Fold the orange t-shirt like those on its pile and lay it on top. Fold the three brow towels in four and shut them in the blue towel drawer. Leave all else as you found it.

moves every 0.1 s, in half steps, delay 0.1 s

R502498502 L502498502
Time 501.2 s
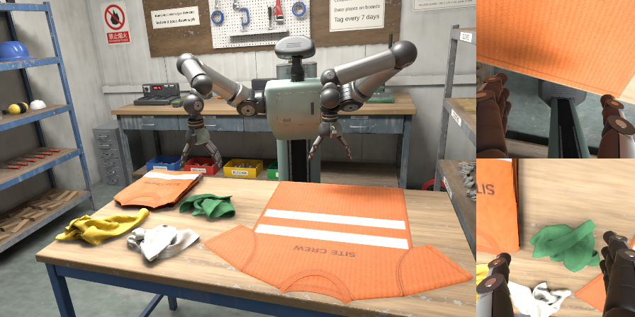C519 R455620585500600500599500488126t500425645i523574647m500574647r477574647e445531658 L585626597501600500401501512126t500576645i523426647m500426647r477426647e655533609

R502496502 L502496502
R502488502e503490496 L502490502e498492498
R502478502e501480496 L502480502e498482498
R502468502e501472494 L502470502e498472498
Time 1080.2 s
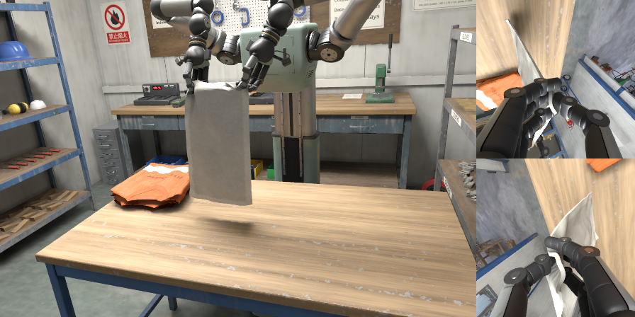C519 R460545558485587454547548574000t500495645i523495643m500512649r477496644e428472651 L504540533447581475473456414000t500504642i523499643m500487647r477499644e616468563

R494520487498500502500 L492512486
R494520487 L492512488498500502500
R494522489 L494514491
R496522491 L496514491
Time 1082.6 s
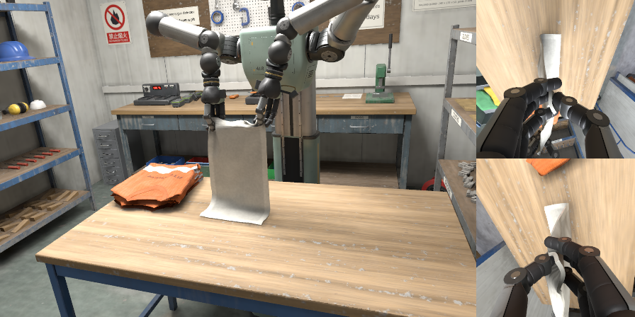C519 R473583580498597475549523584000t500495645i523495643m500512649r477496644e422487644 L517576556469595491457477413000t500504642i523499643m500487647r477499644e606474557

R525538543511500494500 L524538545508502491500e491534480
R525538543509500496500 L525538543506502491500
R526540545507498495500 L525540543505502493500
R526542547507498495500 L526542547505502493500
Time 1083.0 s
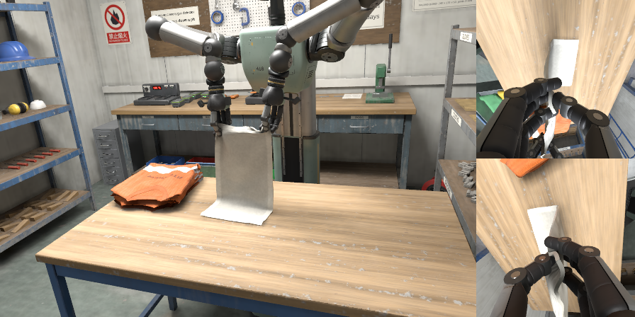C519 R478592590501598482550515585000t500496645i523495643m500512649r477496644e422491642 L522584565476597496454485413000t500504642i523499643m500487647r477499644e604479554

R526544549509500496500 L528544550506502491500
R528544548509500496500 L528544550506502491500
R526544547507498495500 L526544547507500493500
R526542545507498495500e501526486 L526542545507500493500e476536486
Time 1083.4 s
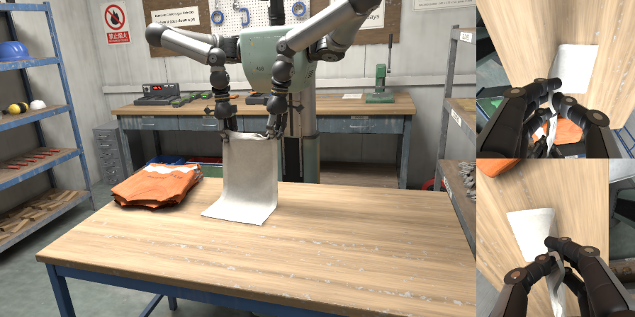C519 R484602600505599488549508587000t500496645i523495643m500512649r477496644e421498639 L528594575481598501452491413000t500504642i523499643m500487647r477499644e600483551

R525538543509500496500 L525540543506502491500e479542480
R523536541509500496500 L523538541506502491500
R520534536507498495500 L520532536505502493500
R519528532507498495500 L518528534505502493500
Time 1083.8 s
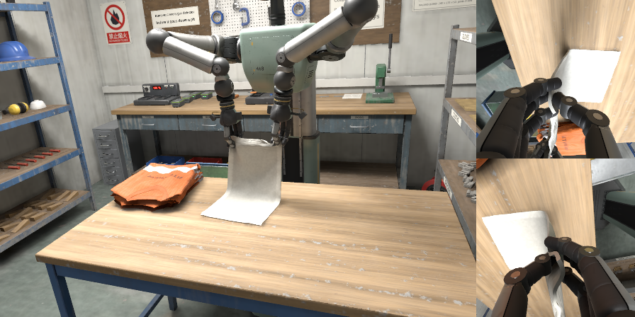C519 R489611609509599494549501587000t500496645i523495643m500512649r477496644e422504636 L533603584487599506451499413000t500504642i523499643m500487648r477499644e595490547

R513522527507500495500 L513522527506502491500
R511516520507500495500 L511516520505500493500
R506508511 L506508511505500497500
R503502505502500500500
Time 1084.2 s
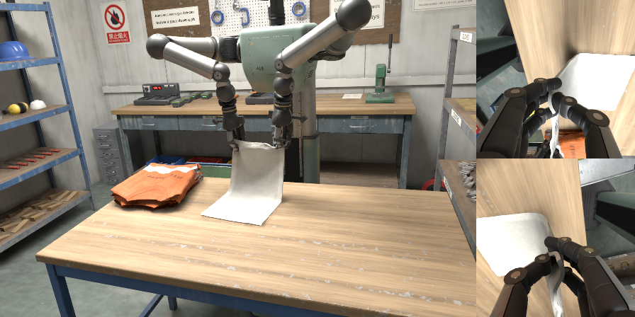C519 R491615614512599499548495587000t500496644i523495643m500512649r477496644e421509635 L536608589493599510451505413000t500504642i523499643m500487648r477499644e590494546

R502498502
L502498502
hold
hold
hold
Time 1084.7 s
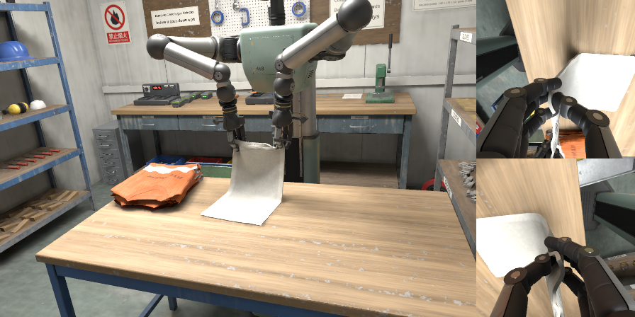C519 R492615614512599499548495587000t500496644i523495643m500512649r477496644e422509634 L536608589493599510451505413000t500504642i523499643m500487648r477499644e590495546

hold
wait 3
B493500500
B480500500
B466500500
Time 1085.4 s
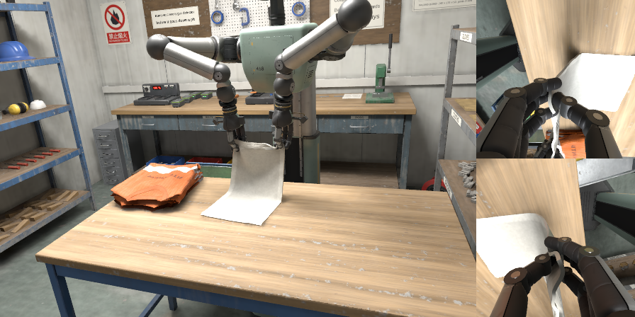C519 R492616615512599500548494587000t500496644i523495643m500512649r477496644e422509635 L536608590493599511451506413000t500504642i523499643m500487648r477499644e591495547

L508494512498500500500 B459500500
B464499500
B479499500
hold
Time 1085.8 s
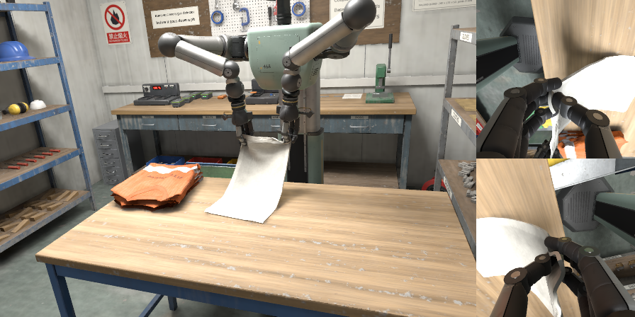C519 R501614631511599499548496587000t500496644i523495643m500512649r477496644e429509649 L545607607492599509451504413000t500504642i523499643m500487648r477499644e598494560

hold
hold
L500500500
hold
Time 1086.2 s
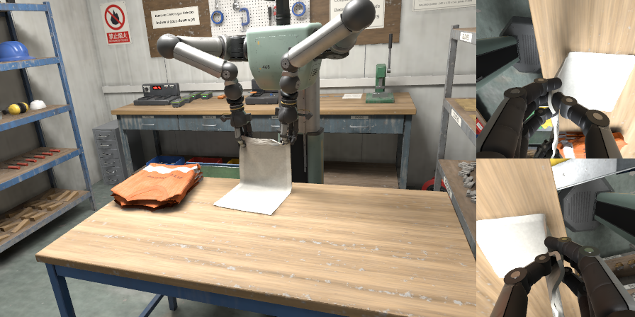C519 R499616627512599500549494587000t500496644i523495643m500512649r477496644e430509650 L543608603493599511451506413000t500504642i523499643m500487648r477499644e598495561

hold
hold
hold
hold
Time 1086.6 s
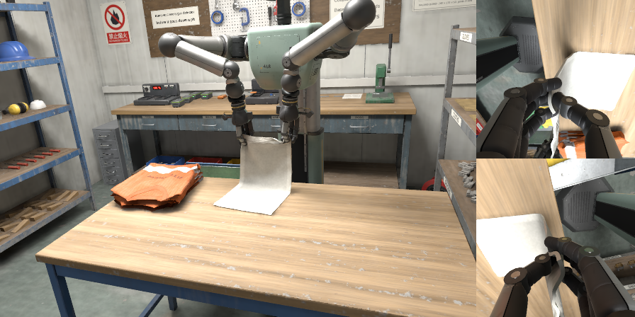C519 R500615630511599499548495587000t500496644i523495643m500512649r477496644e430509650 L544607605493599510451505413000t500504642i523499643m500487648r477499644e598494561

hold
hold
hold
hold
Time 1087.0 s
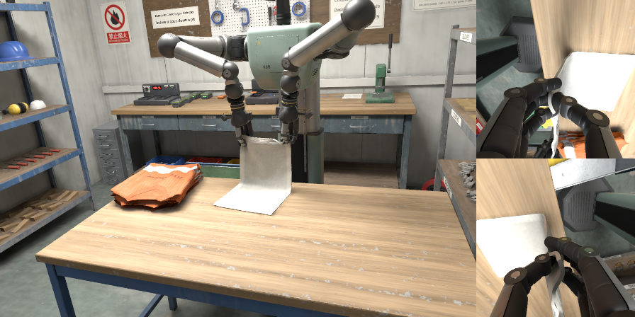C519 R500615629512599499548495587000t500496644i523495643m500512649r477496644e430509650 L544608604493599510451506413000t500504642i523499643m500487648r477499644e598495561

hold
hold
R496502491 L496504489
R489506482 L490508478502500502500
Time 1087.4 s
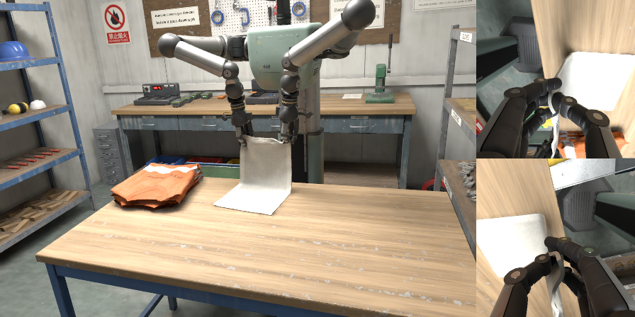C519 R500615629512599499548495587000t500496644i523495643m500512649r477496644e430509650 L544608604493599510451505413000t500504642i523499643m500487648r477499644e598495561

R484508475500498500500 L487510469501498504500
R481510468 L484512463501498504500
R479512462500500502500 L482514456
R477512459 L480516452502498502500
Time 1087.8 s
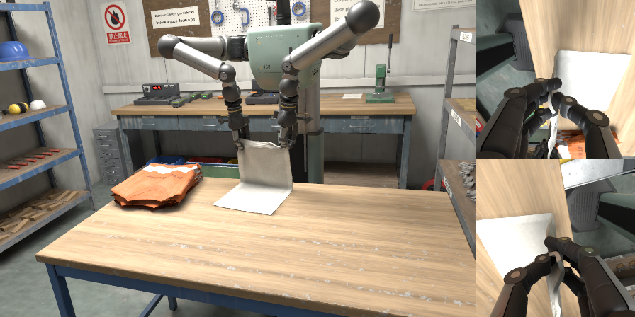C519 R496618622511599500548495588000t500496644i523495643m500512649r477496644e429510650 L540610597490599511451505413000t500504642i523499643m500487648r477499644e601497561

R475514459500498502500 L479518449501498504500
R475516457 L477520449501500504500
R475516457e508504489 L477520449501500504500e501530494
R475518459500500500500 L478522451e503534492
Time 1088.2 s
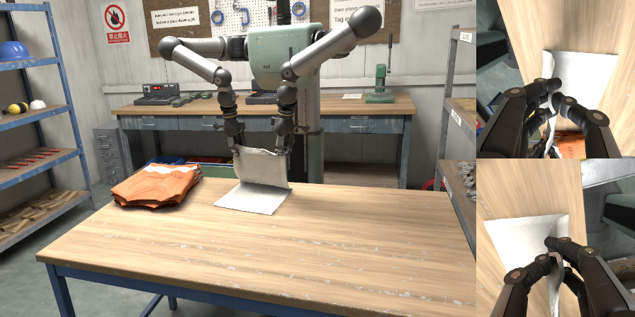C519 R491621613511599500547495588000t500496644i523495643m500512649r477496644e430512649 L535615585488598513452506413000t500504642i523499643m500487648r477499644e603501560

R477518461 L480522454499498504500
R478518464502500500500 L481524458502498502500
R480520466504500501500 L482526462504500501500
R479526468504500499500 L482530464506500499500
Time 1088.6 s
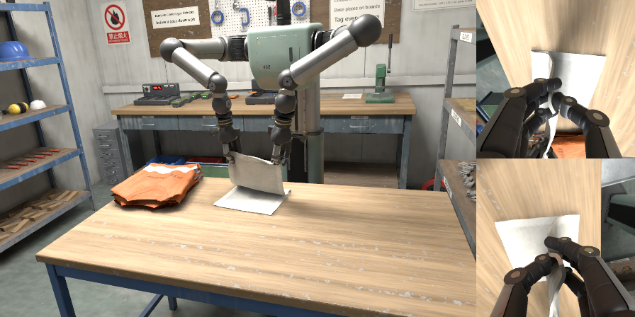C519 R486625604511599502547494588000t500496644i523495643m500512649r477496644e432514646 L530620575486598514452506412000t500504642i523499643m500487648r477499644e603507558

R481532468505498497500 L482536464506500499500
R479534468507500497500 L480542464506502499500
R480538466507500497500 L480546464507502497500
R480540466507500497500 L482550464507502497500e462550499
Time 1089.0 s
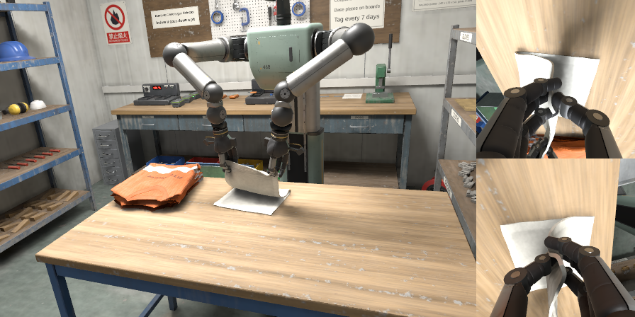C519 R481633596513599506546489588000t500496644i523495643m500512649r477496644e435518642 L526629567487597520451511413000t500504642i523499643m500487648r477499644e597513558

R481542468507500495500 L482550466506502499500e463554501
R483542469507500497500 L483550469508502499500
R483542472507500497500 L483548470507502497500
R484540475505500497500 L485546473507500497500
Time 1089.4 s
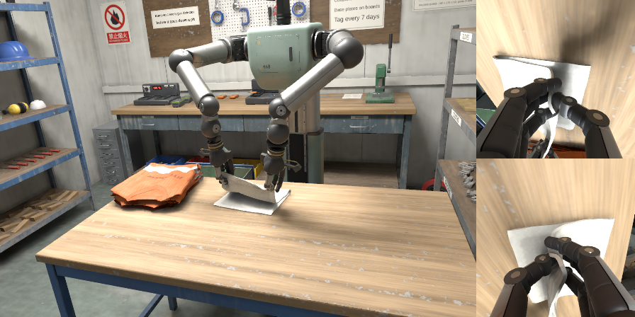C519 R478642588515598512545482588000t500496644i523495643m500512650r477496644e441525636 L522640559489596526450517415000t500504642i523499643m500487648r477499644e589523558

R486534477505500497500 L486542475506500499500
R487530481507500497500 L489536480506502499500
R491524484507500497500 L493528484507502497500
R494516489507500497500 L494520487507502497500
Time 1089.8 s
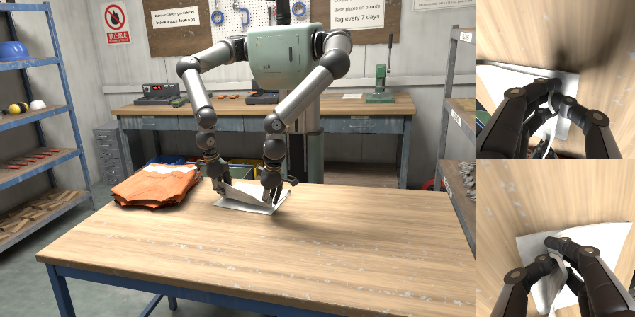C519 R475650583518597517544477587000t500496644i523495643m500512650r477496644e449532631 L519649553491594531450523417000t500503642i523499643m500487648r477499644e579532561

R497508495 L497510495
hold
hold
hold
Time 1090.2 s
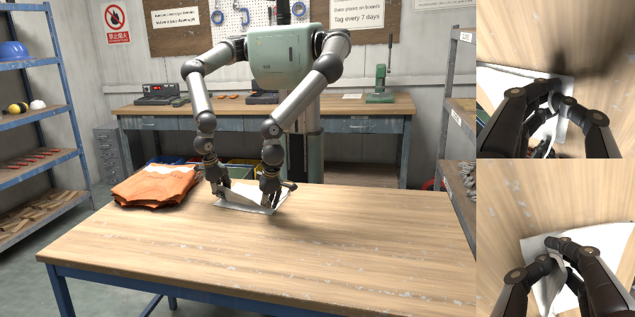C519 R474652582519596519544474586000t500496644i523495643m500512650r477496644e454535629 L518651552492594534449525418000t500503642i523499643m500487648r477499644e574535563

R502500502 L504500501
R504504499 L507504497
R506506499 L509506497
R506506499 L508506499m500513495
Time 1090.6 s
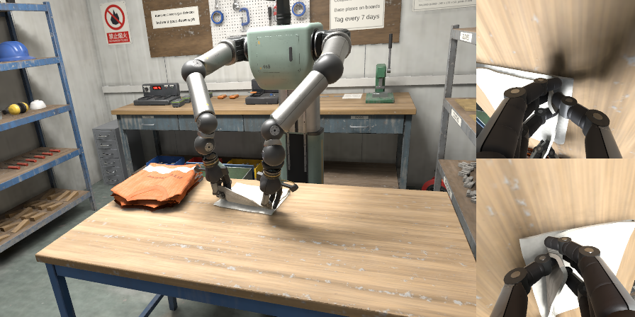C519 R475652581519596519544474586000t500496644i523495643m500512650r477496644e454536628 L519652551492594534449525418000t500503642i523499643m500487648r477499644e574536563

R504502499498500502500t500509495i500504501m500487494r500501500 L504502499498500500500t500495497i500498501m500511496r500498500
R500500498495500503500t500504498i500507502m500489496r500505501 L500500498494498499500t500502501i500494502m500507498r500494502
R496498497495500503500t500495500i500513503m500496497r500511502 L498498498492498499500t500511503i500488503m500500499r500489503
R496498499495500503500t500497501i500508503m500492497r500508502 L498498498492500499500t500508503i500493503m500503499r500492503
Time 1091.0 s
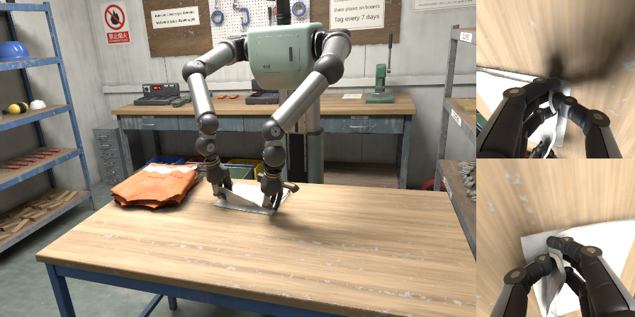C519 R475653580518597517544476587000t500496644i523499644m500512649r477499645e455536628 L519653551492595531450523417000t500505642i523496644m500487648r477496644e575536563

R498498498495500503500t500494501i500508502m500495497r500510502 L497498495492500499500t500512503i500492502m500500499r500490502
R498498498497500504500i500503501m500494497r500504501 L496498497494498499500t500505501i500498501m500501499r500494501
R498498498497500506500t500493500i500505500m500498496r500505500 L496498497494498499500t500506500i500495500m500497499r500491501
R498498498495500505500t500496500i500502500m500496497r500501500 L498498498492500499500t500501500i500499500m500499500r500497501
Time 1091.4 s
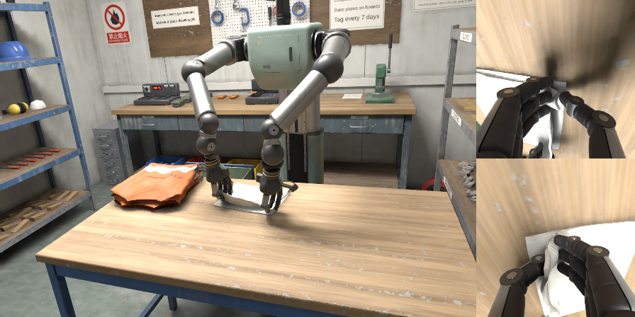C519 R474653579515598515544480587002t500490645i523507647m500509647r477508647e454536628 L518653549493596527451520415010t500515645i523488647m500488647r477486647e575535563

R498498498495502503500t500494500i500504500m500501498r500503500 L498498498492500499500t500503500i500496500m500496500r500496500e495506503
R496498497495502503500t500498500m500502500r500502500 L496498499492498499500t500501500i500498500m500498500r500500499e497510504
R499498496495500503500t500497500i500505500m500507501r500505500 L496498497492498499500t500505500i500495500m500495500r500497499e493508503
R497498493495500503500t500500499i500503500m500504502r500502500 L498498498494500499500t500501500i500499500m500499500r500501500e489506502
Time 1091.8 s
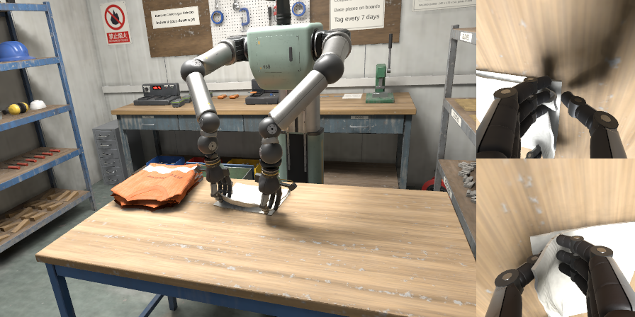C519 R473653578512599511546484587007t500485645i523511647m500509645r477511647e453535629 L517653548493598521452515414015t500517645i523485647m500484647r477483647e575535563

R494500487495500505500t500497500i500505500m500506501r500505500 L495498493492500499500t500504500i500496500m500496500r500497500
R489498480493500505500t500499500i500502500m500502501r500502500 L494498489490498500500t500501500i500499500m500499500r500499500
R486498475491500504500t500496500i500505500m500505500r500505500 L492498486490498500500t500505500i500495500m500496500r500496500
R484498475491500506500t500499500i500501500m500502500r500501500 L492498486490498500500t500501500i500499500m500499500r500499500
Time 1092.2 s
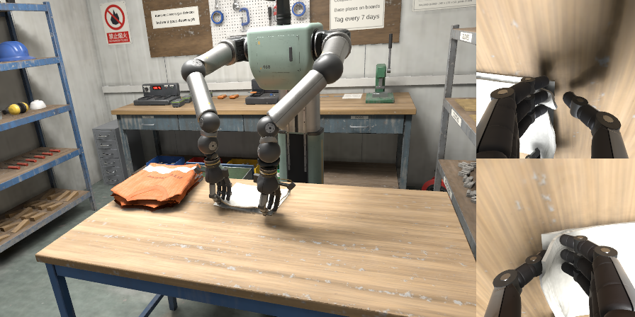C519 R471654574509599507546489588014t500483645i523515647m500515647r477515647e454535628 L516653545494599515453510413021t500520645i523482647m500481647r477481646e574535563

R486498475493500507500t500496500i500504500m500505500r500504500e515514495 L492498488490500500500t500504500i500496500m500496500r500496500
R486498475493500505500t500499500i500501500m500501500r500501500 L494498489490500500500t500501500i500499500m500499500r500499500
R486498475493502505500t500495500i500504500m500504500r500504500 L494498487488498500500t500504500i500496500m500496500r500496500
R488494477493502507500t500499500i500501500m500501500r500501500 L494494489490498500500t500501500i500499500m500499500r500499500
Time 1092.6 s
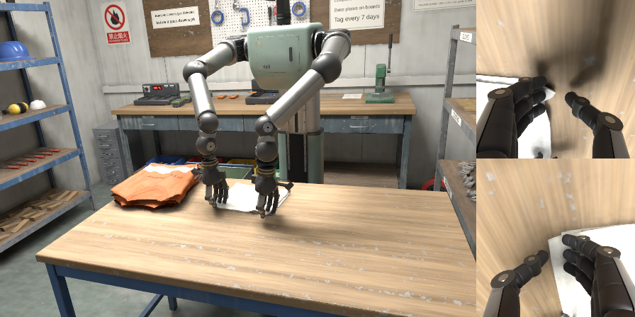C519 R468654568505600502546496588020t500481645i523518647m500518647r477518647e456537628 L514653542494600507453503412027t500523645i523479647m500478647r477479647e573535563

R496478491t500496500i500504500m500504500r500504500 L498478498494500499500t500504500i500496500m500496500r500496500
R501462506498500502500t500499500i500501500m500501500r500501500 L503462509t500501500i500499500m500499500r500499500
R503454515t500496500i500504500m500504500r500504500 L506454513498500498500t500504500i500496500m500496500r500496500
R508452514t500499500i500501500m500501500r500501500 L508454514498500498500t500501500i500499500m500499500r500499500
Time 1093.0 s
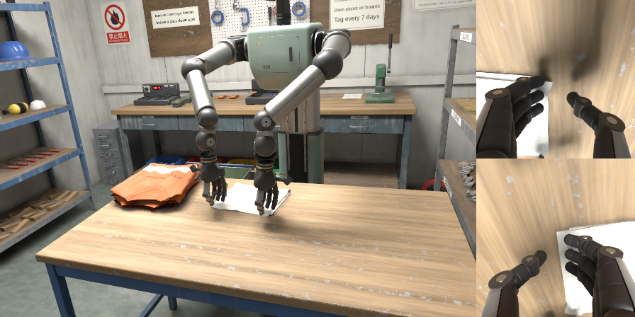C519 R467648566503600499547500588025t500478645i523521647m500521647r477520647e454534628 L514648542494600503453500412032t500525645i523476647m500476647r477476647e574532563

R508454514t500496500i500504500m500504500r500504500 L506452511498500498500t500504500i500496500m500496500r500496500
R506454513t500499500i500501500m500501500r500501500 L506452511498500498500t500501500i500499500m500499500r500499500
R506454511t500496500i500504500m500504500r500504500 L506454513t500504500i500496500m500497500r500496500
R506456511t500493500i500506500m500506500r500507500 L506456511498500498500t500507500i500494500m500494500r500494500
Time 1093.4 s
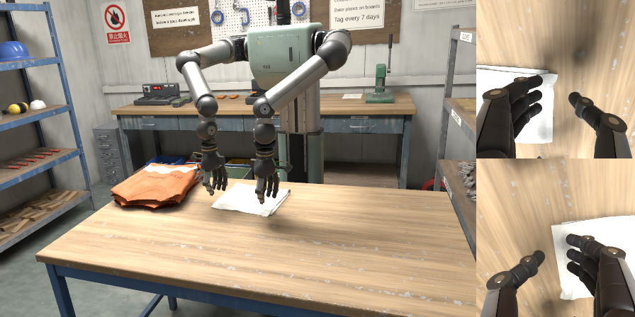C519 R468639568503600498547500588031t500475645i523524647m500524647r477523647e449526630 L515638544496600502453500412037t500528645i523473647m500473647r477473647e577525561

R504472509t500490500i500510500m500510500r500510500 L504472509t500509500i500492500m500492500r500492500
Rt500490500i500510500m500510500r500510500
Lr500496500
hold
